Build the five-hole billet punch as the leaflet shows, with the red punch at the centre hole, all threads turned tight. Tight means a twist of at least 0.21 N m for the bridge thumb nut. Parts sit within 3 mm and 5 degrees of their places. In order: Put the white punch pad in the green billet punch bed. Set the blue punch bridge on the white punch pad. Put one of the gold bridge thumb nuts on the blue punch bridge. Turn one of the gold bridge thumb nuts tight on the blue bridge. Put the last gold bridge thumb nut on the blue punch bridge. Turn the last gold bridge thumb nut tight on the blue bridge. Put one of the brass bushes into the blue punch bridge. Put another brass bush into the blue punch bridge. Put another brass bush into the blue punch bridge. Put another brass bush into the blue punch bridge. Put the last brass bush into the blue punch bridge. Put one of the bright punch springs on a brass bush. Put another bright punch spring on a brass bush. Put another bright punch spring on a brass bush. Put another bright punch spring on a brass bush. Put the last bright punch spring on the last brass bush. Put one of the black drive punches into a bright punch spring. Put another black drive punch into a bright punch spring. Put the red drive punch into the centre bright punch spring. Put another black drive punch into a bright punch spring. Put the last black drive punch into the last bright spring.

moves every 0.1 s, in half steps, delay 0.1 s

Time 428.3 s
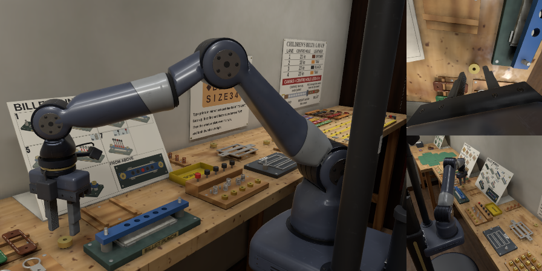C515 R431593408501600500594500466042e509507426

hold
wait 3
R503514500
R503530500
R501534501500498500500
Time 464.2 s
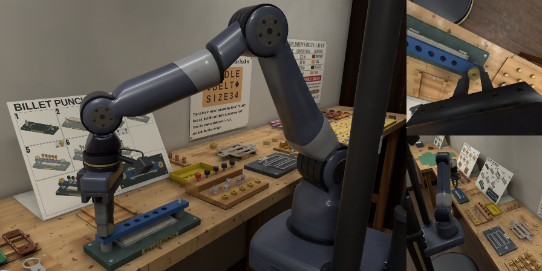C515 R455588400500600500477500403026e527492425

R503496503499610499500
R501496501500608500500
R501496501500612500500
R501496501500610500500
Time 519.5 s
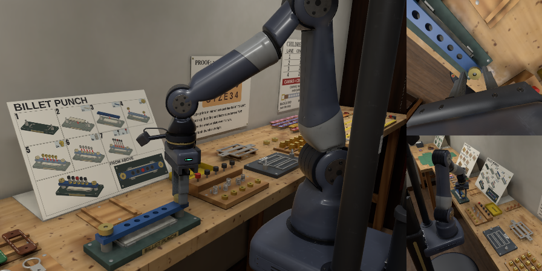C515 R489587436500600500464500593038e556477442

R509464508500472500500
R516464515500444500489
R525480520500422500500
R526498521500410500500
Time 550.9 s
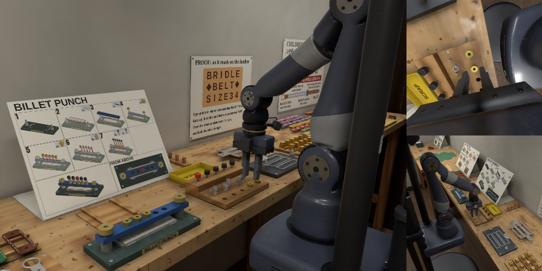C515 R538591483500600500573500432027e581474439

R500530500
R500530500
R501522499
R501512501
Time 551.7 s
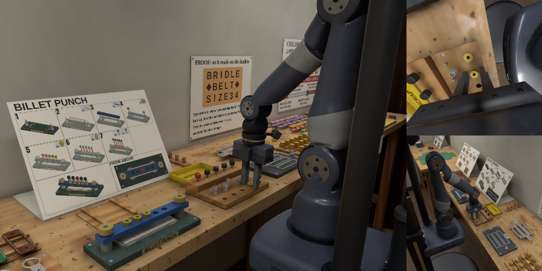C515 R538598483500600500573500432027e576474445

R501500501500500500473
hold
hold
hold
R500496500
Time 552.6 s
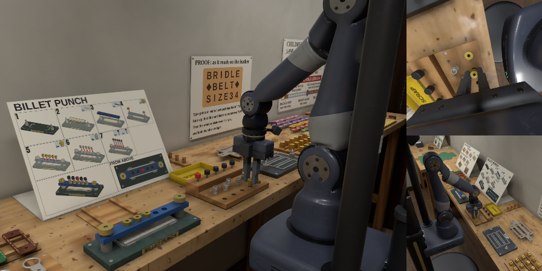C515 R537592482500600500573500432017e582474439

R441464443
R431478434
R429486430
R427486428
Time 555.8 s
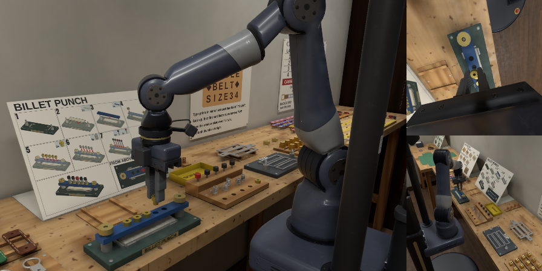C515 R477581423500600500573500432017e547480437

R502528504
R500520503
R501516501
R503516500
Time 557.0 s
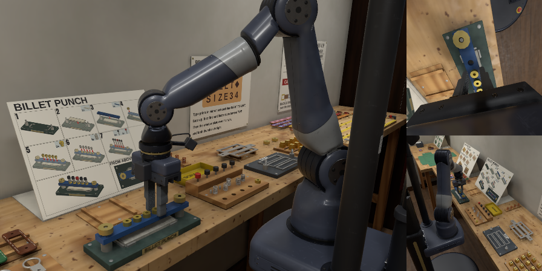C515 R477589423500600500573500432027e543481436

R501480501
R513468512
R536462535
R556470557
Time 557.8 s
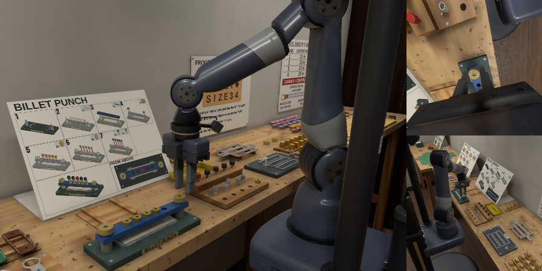C515 R496583442500600500573500432027e565475443

R581508580
R580508581
R580508581
R580508579
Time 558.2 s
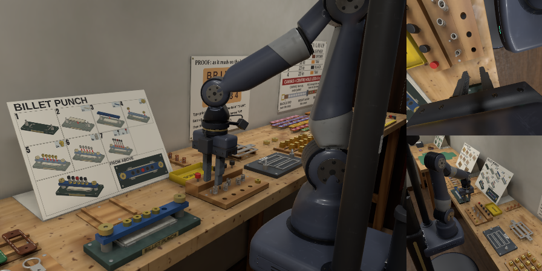C515 R514585459500600499573500432027e578474443

R580508579
R579508580501498499500
R579508583
R579508580
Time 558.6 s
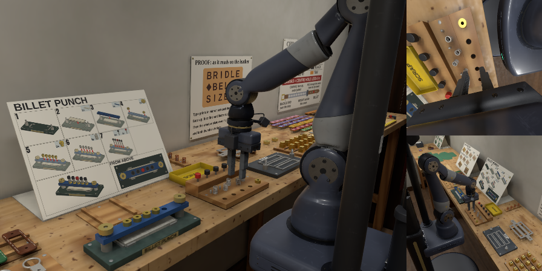C515 R531587476500600499574499433027e584475439

R577510576
R565516565
R543520545
R524518527
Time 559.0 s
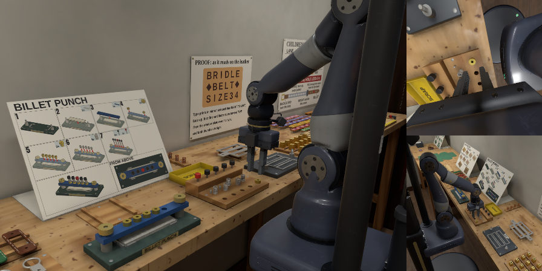C515 R544590489500600499574500433027e580474439

hold
R503502503
hold
hold
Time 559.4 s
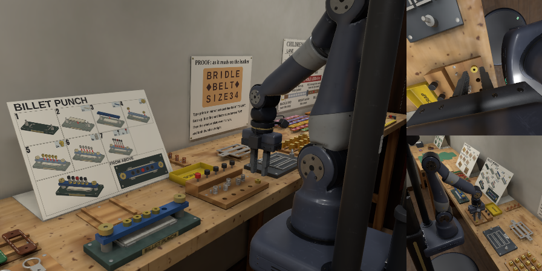C515 R545591490500600500574499433027e579474440

hold
hold
R499500501
hold
hold
R500500500
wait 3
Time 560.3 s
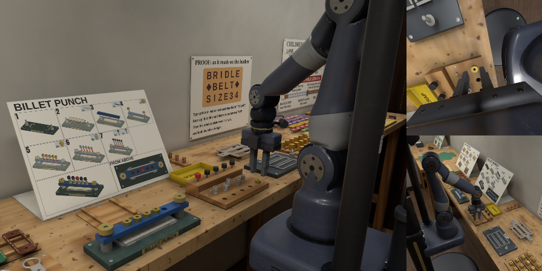C515 R545591490500600500574499433027e579474440

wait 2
R500516500
R500530497501502501500
R499530499
R500520500
R501512501
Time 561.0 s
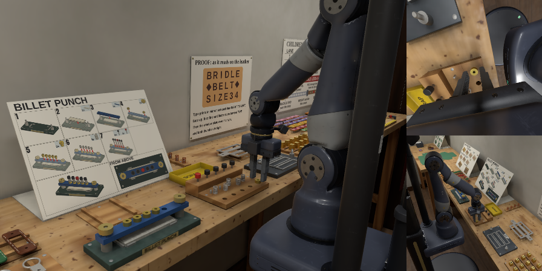C515 R545596490500600500573500432027e576474445

R501506501
hold
hold
R500500500500500500473
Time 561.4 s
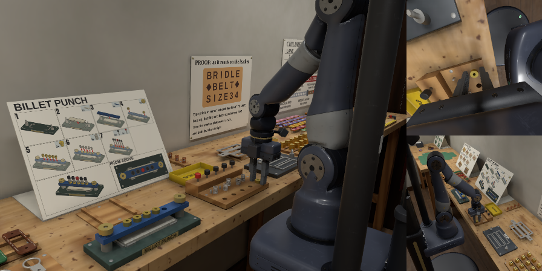C515 R545598490500600500573500432027e576474446

hold
hold
hold
R500496500
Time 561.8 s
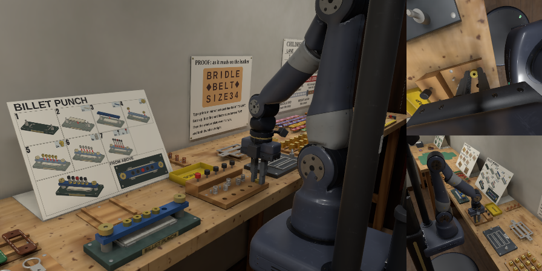C515 R545598490500600500573500432017e576474446

R500480500
R497460497
R479450478
R457450458
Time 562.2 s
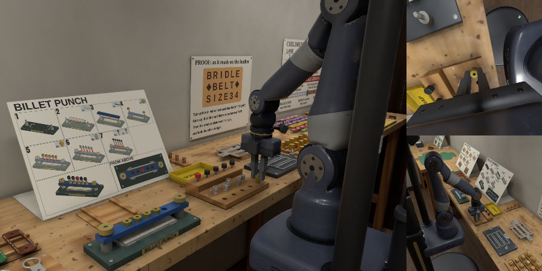C515 R544592489500600500573500432017e581474439

R439466442
R432482432
R427488428
R425490425
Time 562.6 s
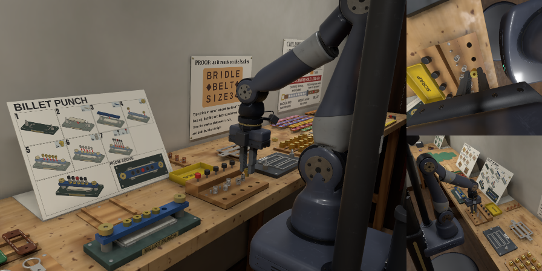C515 R531585476500600501573501432017e585475439

R425490425
R426490427
R426490427
R425490428
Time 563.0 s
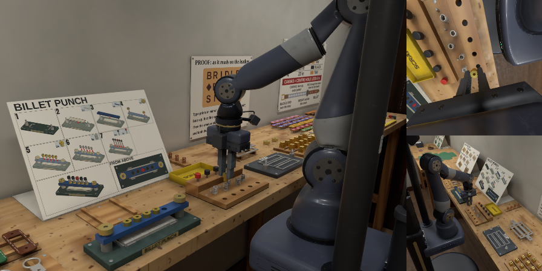C515 R514583460500600501573501432017e579474443

R425490428497500500500
R425492425
R425492425
R427490428
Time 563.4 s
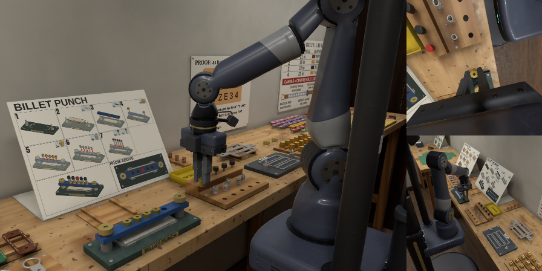C515 R498581445501600501573500432017e566475443

R429492430
R436498436
R453508454
R472514472
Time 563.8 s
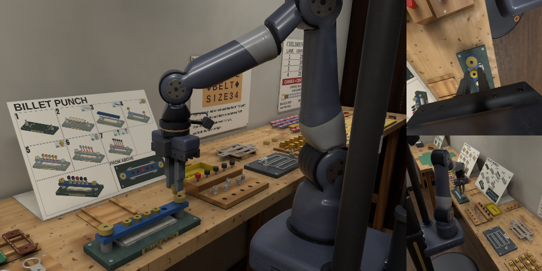C515 R483580430501600501573500432017e553477440

R487510488
hold
R501498501499500501500
hold
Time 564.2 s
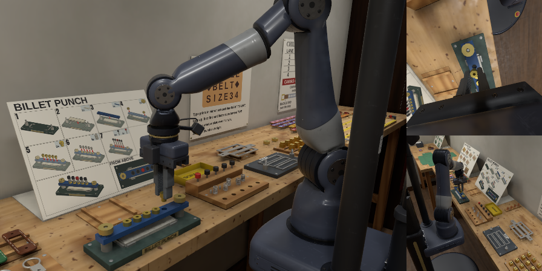C515 R481581428500600500573500432017e551478439

hold
R501500501
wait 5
R504498501
hold
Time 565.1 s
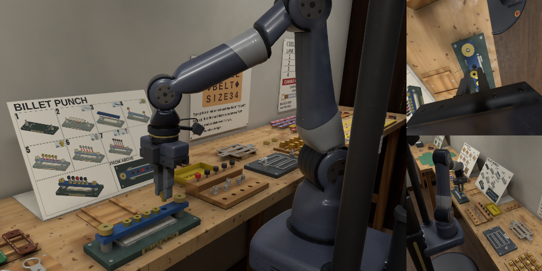C515 R481581428500600500573500432017e551478439

hold
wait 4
R501512501
R501526501
R501528501
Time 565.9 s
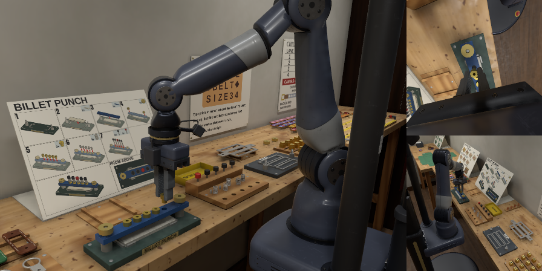C515 R481584428500600500573500432017e550478439

R501520501
R501518501
R501516501
hold
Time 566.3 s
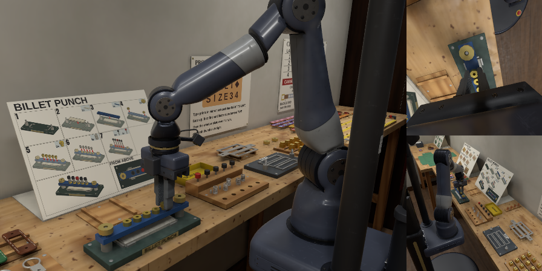C515 R481589428500600500573500432017e547479438

R501502501
hold
hold
R501498501500500500510
hold
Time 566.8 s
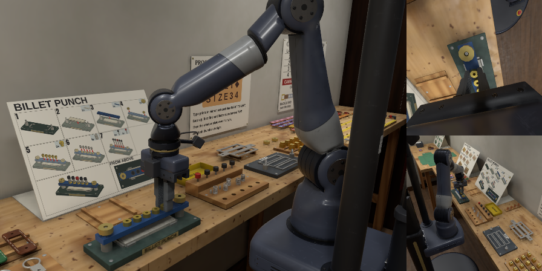C515 R481589428500600500573500432020e547479438

hold
hold
R501496501
R501486501
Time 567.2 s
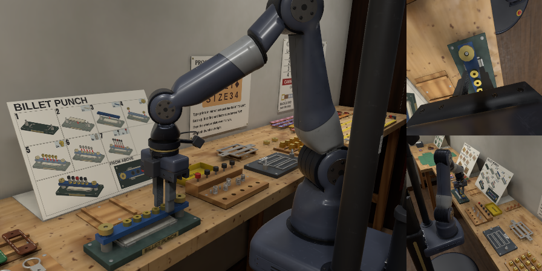C515 R481589428500600500573500432027e547479438

R506474505
R519466523500502500500
R535466545500506500496
R547482564500508500500
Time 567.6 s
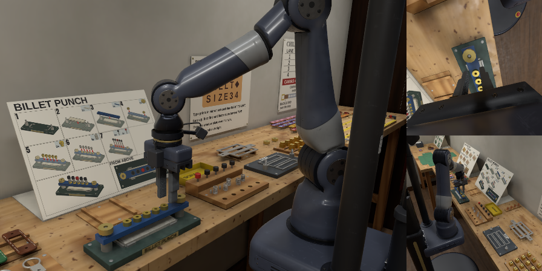C515 R484583433500600500572500431023e554477441

R556500575500508500500
R559508581500508500500
R560510582501510499500
R560510579501510499500
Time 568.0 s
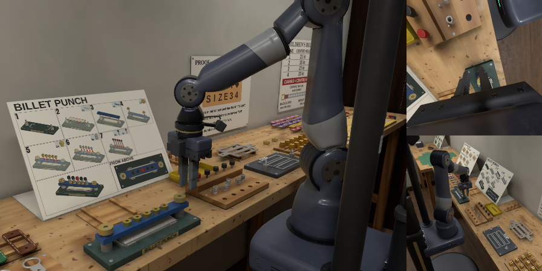C515 R497584449500600499567500426023e564475444

R559512581501510499500
R556512575501508501500
R551516569503508500500
R538520551501506499500
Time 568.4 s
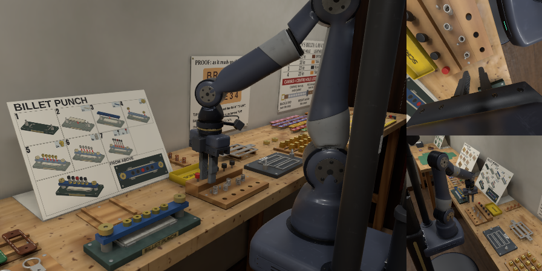C515 R509587465500600500562500422023e571474445

R523520532
R511512515
R503504506
hold
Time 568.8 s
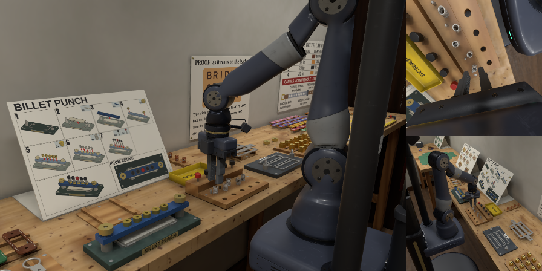C515 R512590469500600500561499421023e570475446

R500500500
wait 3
R500500500
hold
hold
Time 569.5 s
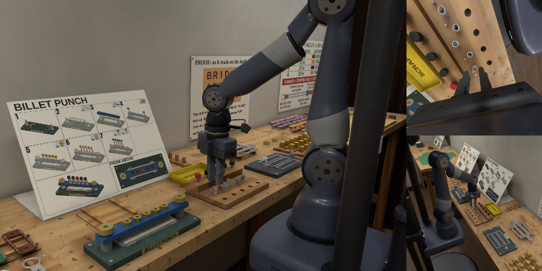C515 R512590469500600500561500421023e569475446

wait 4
R503510500501502501500
R504520498
R503524500
R501522501
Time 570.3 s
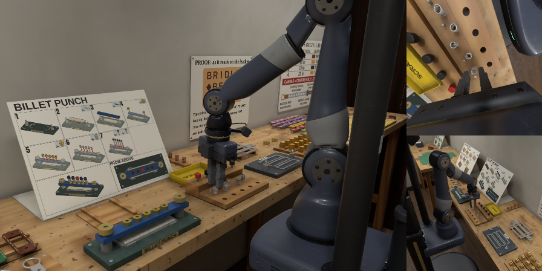C515 R512593469500600501561500420023e567475447

R501514501
R501506501
hold
hold
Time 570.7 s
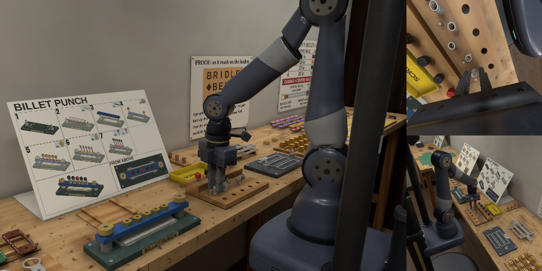C515 R512595469500600500560500420023e565475448

R500500500500500500477
hold
hold
hold
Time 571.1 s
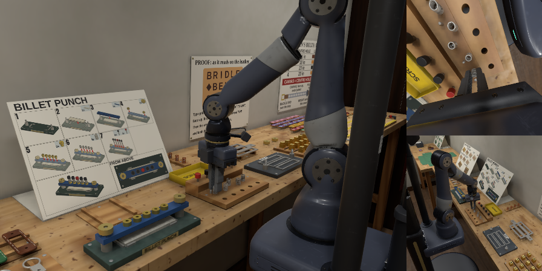C515 R512595469500600500561500420012e565475448

R503496500
R501484501
R499468499
R486452482
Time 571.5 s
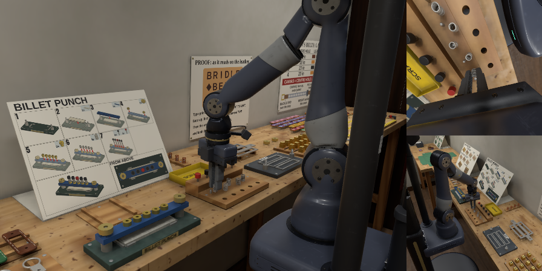C515 R512592469500600501560500420012e568475447

R470442462500496500500
R454454441500494500500
R443472426497494500500
R436484419497494500500
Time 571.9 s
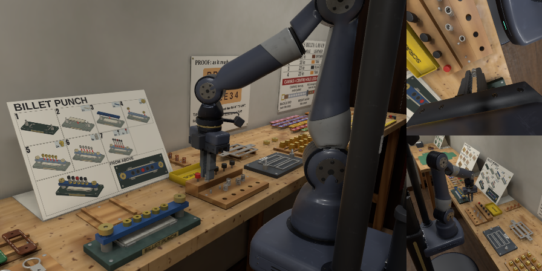C515 R502582457500600501563501422012e570475445

R436488419497494500500
R436490419499492501500
R435490417499492501500
R437490418497494500500
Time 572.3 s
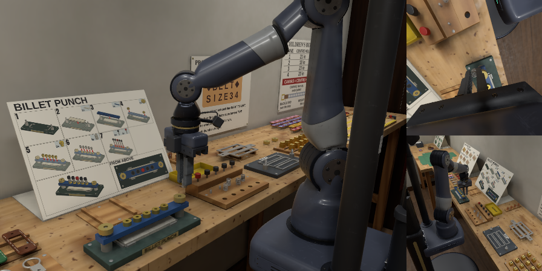C515 R488580439500600501567501426012e559476442

R437490421497494500500
R434490418500492500500
R436490419500492500500
R440492423499494501500
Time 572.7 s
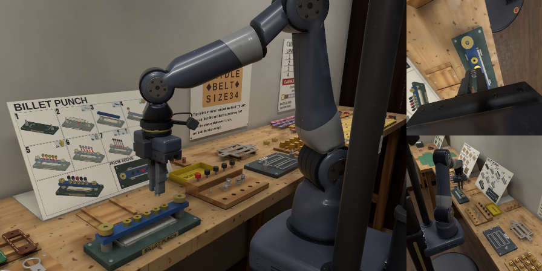C515 R473577421501600501571500430012e546480437

R446496432499494501500
R459506447
R475514469499498501500
R490510488
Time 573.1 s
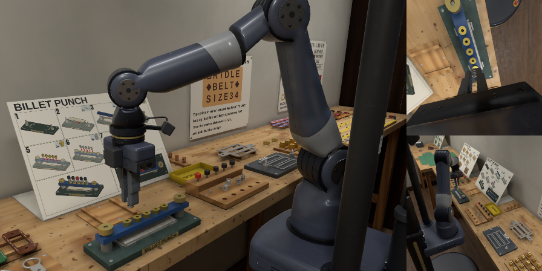C515 R464578410500600501573500432012e537484431

R498502496
hold
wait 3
R502498504
hold
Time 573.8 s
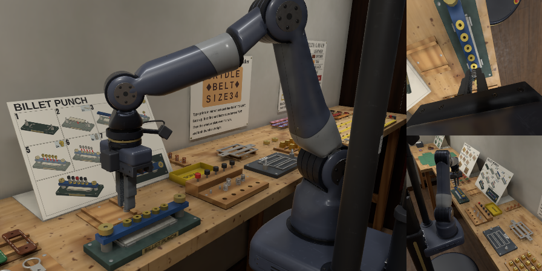C515 R464579409500600500573500432012e537484431

hold
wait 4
R503512500
R504526501
R503526500
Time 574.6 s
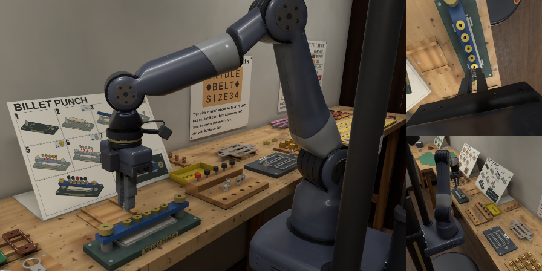C515 R464581409500600500573500432012e536485431

R501518501
R501508501
hold
hold
